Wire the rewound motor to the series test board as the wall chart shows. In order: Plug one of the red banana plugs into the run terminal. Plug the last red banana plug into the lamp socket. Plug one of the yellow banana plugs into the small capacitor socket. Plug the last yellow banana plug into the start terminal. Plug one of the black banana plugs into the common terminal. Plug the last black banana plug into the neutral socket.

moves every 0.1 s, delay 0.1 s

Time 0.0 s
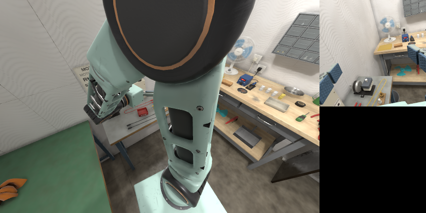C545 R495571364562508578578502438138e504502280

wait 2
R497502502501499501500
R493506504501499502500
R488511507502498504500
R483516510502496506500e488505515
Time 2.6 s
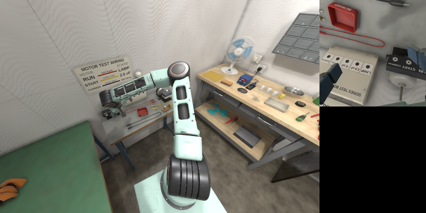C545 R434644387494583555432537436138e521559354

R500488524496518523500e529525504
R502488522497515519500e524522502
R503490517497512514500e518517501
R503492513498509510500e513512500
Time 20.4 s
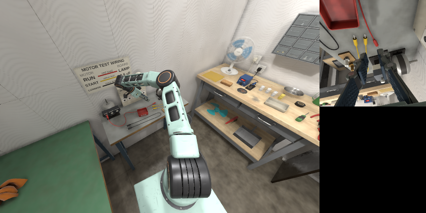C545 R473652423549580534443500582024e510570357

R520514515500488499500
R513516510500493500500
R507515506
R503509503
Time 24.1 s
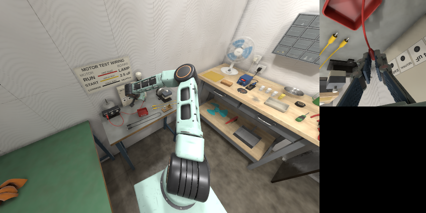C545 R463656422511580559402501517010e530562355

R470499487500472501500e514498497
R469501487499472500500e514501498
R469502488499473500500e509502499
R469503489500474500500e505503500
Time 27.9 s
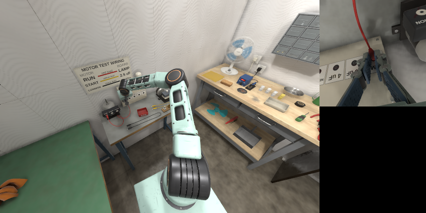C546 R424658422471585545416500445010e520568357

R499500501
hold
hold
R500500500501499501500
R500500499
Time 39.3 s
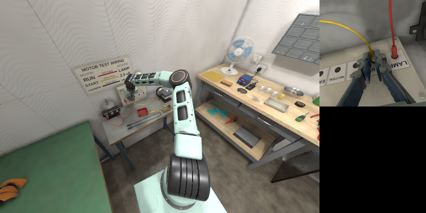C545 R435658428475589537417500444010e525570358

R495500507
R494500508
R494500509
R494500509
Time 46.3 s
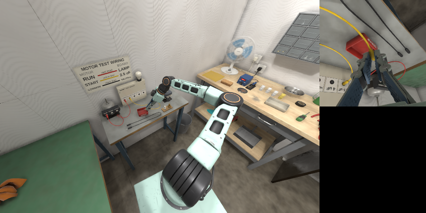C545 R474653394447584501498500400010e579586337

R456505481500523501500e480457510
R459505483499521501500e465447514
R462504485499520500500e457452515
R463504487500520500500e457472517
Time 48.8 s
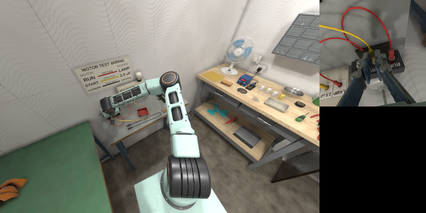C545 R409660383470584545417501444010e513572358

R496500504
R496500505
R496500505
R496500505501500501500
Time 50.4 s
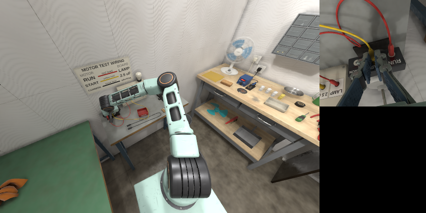C545 R407661387471585544417500444010e510573358

hold
R500499500501500501500
R501499499
hold
hold
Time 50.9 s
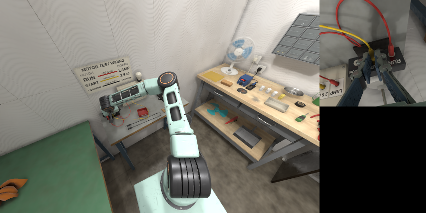C545 R407661387470584545417500444010e511572358

R501499499501500500514
hold
hold
hold
R500500500
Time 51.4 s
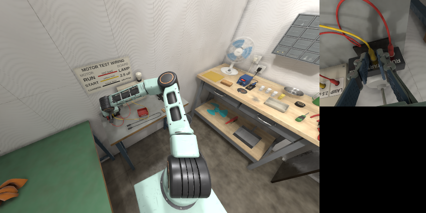C545 R407660386470584545417501444024e511572358

hold
R502494498
R507484494
R512474495500496500500
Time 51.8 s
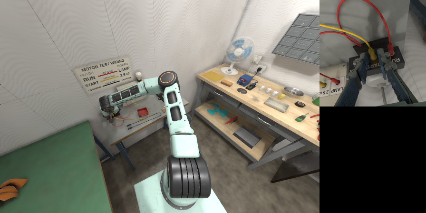C545 R408659386470584545417501444024e512571358

R515468500500489500500e532482496
R518472503499482500500e541488496
R520481502499477499500e544495496
R522490500500474499500
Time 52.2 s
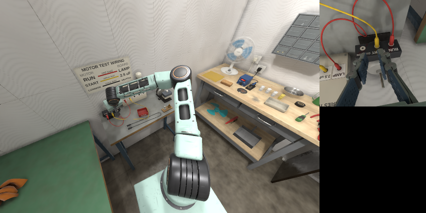C545 R415646385462584538430500429024e524564356

R523497497500473500500
R524500495499473500500e540514495
R523502494500473499500e536522496
R524505493500473499500e530528497
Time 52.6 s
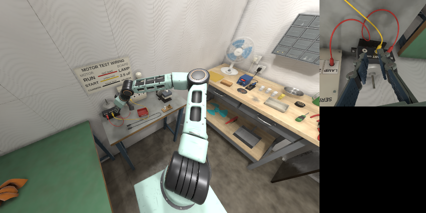C545 R425645383450585519463500407024e543567354

R523507492500473500500
R522508491500472500500
R522510491500472499500
R520511491500474499500e506527500
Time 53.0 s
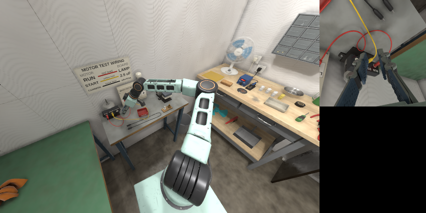C545 R435648380446584498504500400024e555579352

R518512491500476499500e502526501
R515513492500479500500
R515516491500482500500
R511518492501487499500
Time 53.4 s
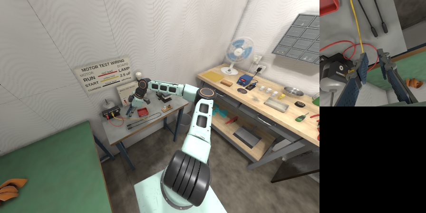C545 R442653376450584480537500407024e557590352

R506518494
R502514496500498499500
R500507498
R500502500500500500500
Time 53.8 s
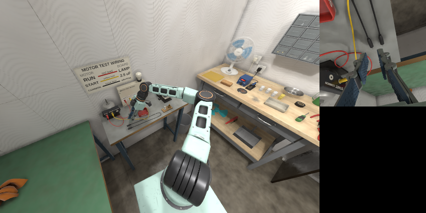C545 R445660373453585475546500411024e557594351

hold
hold
R494509500500499500500e494510502
R489519500499498500500e489514504
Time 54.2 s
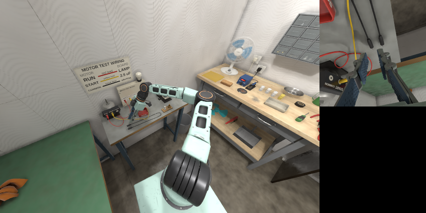C545 R445660374453585476546500411024e557594352

R488525499499497500500e488513504
R491524499e490512503
R494520498e494512501
R496516498
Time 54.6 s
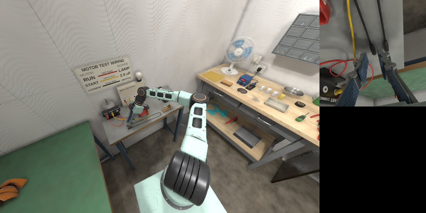C545 R440670373453584473549499413024e552600353

R498510499
R499505500
R500502500
hold
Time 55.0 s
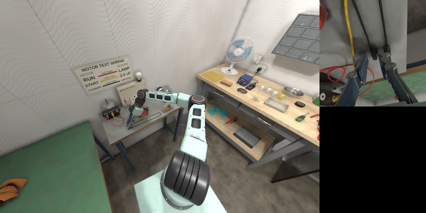C545 R439673373453584473549499413024e551602353

hold
R500502500500500500490
R500502500500500500490
R500502500500500500490
R500502501501500500491
R500501500501500500493
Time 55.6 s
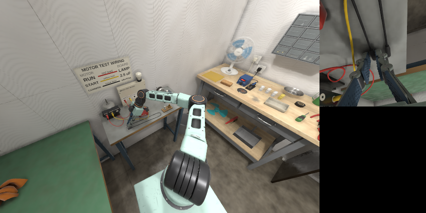C545 R439674373453584473549499413013e551603353

R499501501500500500489
hold
hold
R500494501501501500500
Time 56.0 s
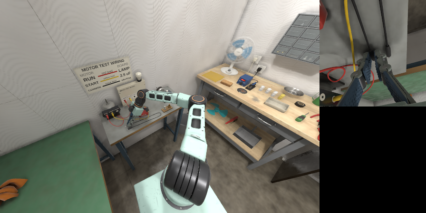C545 R439674373453584473549499413010e551603353

R499481502500503500500
R498475503500509500500
R496481503500517500500e511484497
R494487503500522500500e512484496
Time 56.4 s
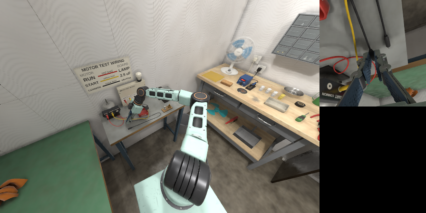C545 R439666374451585478540500408010e553598353

R492489504500525500500e510479497
R491490505500527500500e505474498
R491492505500528500500e500470499
R490493504500527500500e493471501
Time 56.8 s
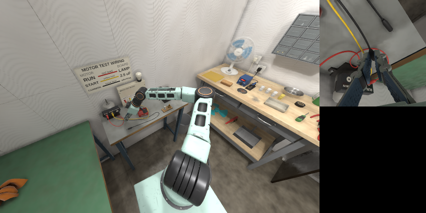C545 R435662376447585499502500400010e556589352

R489494504499527500500e486474503
R488496504499528500500e481479505
R488498504500528501500e478488506
R488498505500528501500e475495507
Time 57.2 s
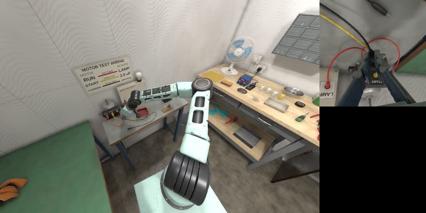C545 R431660377451585520462499408010e550577353

R488499506500527500500e472499508
R489499507500525500500e470502508
R490499506500523500500e471503507
R490501507500519500500
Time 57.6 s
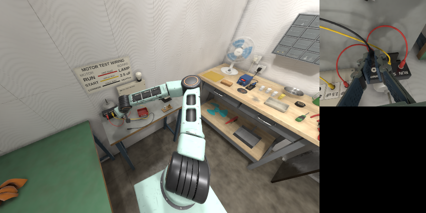C545 R426660380463585537429500430010e538576357

R488502510500514500500
R488501512500509500500
R489501512
R492500509
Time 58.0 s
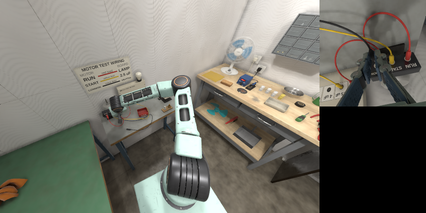C545 R421660385471585544417500444010e527577359

R497500504
R500500501
hold
hold
R500500501
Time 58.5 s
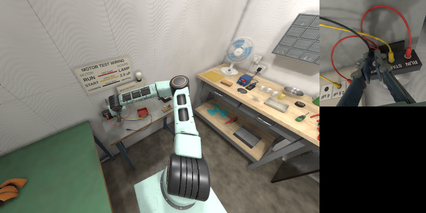C545 R419660386471585544417500444010e525578359

R499501503
R498501504
R498501504
R497500504
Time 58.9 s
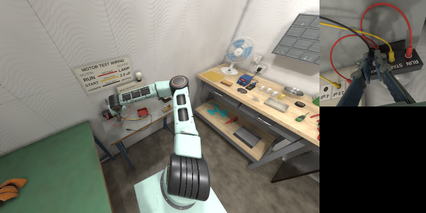C545 R419660388471585544417500444010e525578359

R497500505
R497500505
R497500504
R496500504e498506501
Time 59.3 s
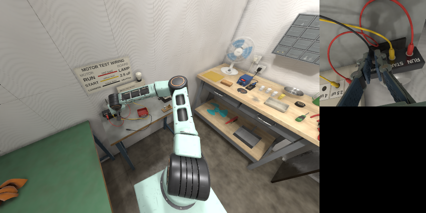C545 R417661390471585544417500444010e524578359

R496500505e498506501
R496500506e498501500
R495500507
R496500506
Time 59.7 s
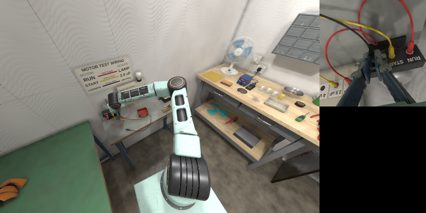C545 R416660391471585543417500444010e522579360

R495500508
R494500510
R493500511
R493500511
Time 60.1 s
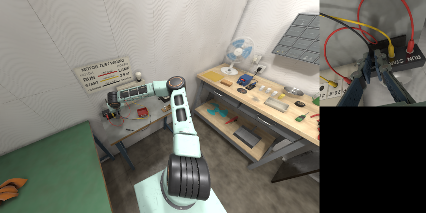C545 R415660393471586542417500444010e521579360

R493500511
R499501501500500500500
R499501501502500501500
hold
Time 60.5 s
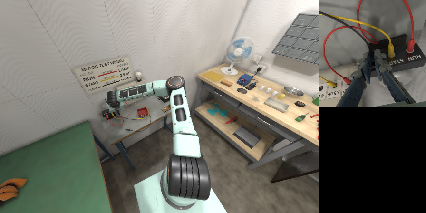C545 R415660392472586542417501444010e521578359

hold
R499500502
hold
R499500502500500501500
R500499501501500501500
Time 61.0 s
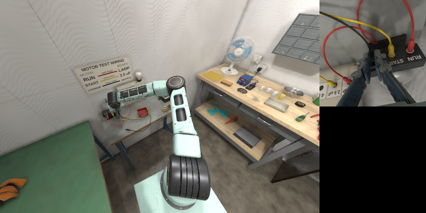C545 R415660392471586543417501444010e521578359

R501499500
R501499499501500501500
hold
hold
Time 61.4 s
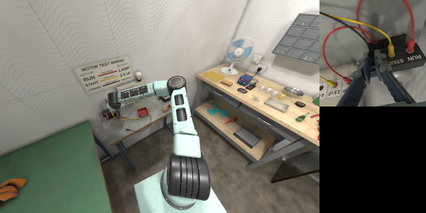C545 R416660392470585543417500444010e522578359

R501499499500500500514
hold
hold
hold
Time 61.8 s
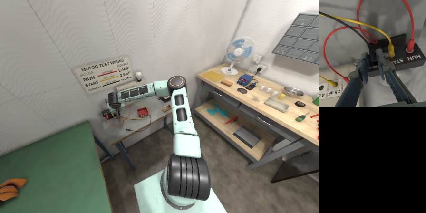C545 R416660392470585543417500444024e522578359

R501496499
R504486494
R508474489500499500500e512485497
R511464487500494500500e520481495
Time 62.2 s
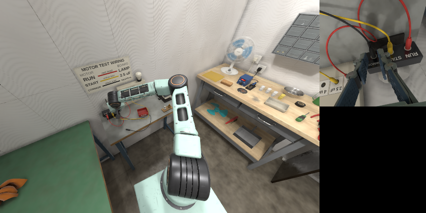C545 R417656390470585543417500444024e523576359

R516464483500488500500e531479492
R526474474500480499500e547484489
R534489465500474499500e557494486
R537504463499473500500e558505484
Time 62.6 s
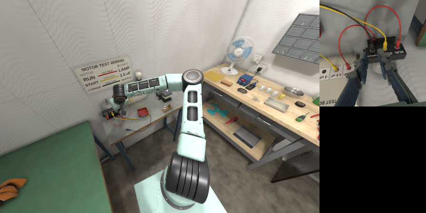C545 R426643381462585536432501427024e537568355

R536515463499473500500e555510482
R532520465499475500500e546515483
R527523469499478500500e536517485
R520523476499484500500e524515489
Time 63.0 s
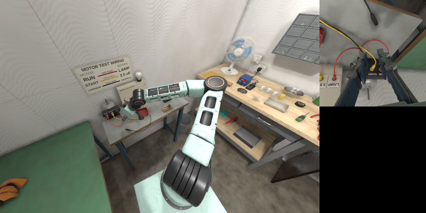C545 R441649365450585518464499407024e560572348

R515524481500489499500e517514493
R507521489500495499500e506512499
R502517495
R500509498
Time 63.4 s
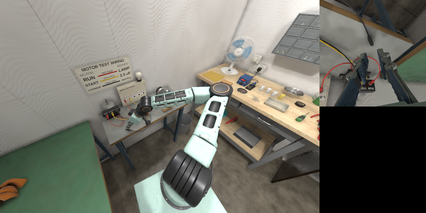C545 R446659358449585511477499403024e568578344

hold
hold
R500500500500499500500
hold
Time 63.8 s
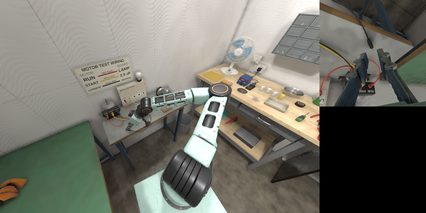C545 R446660358449585511478499403024e568579345

hold
R496509503
R492519506499499500500
R490525506
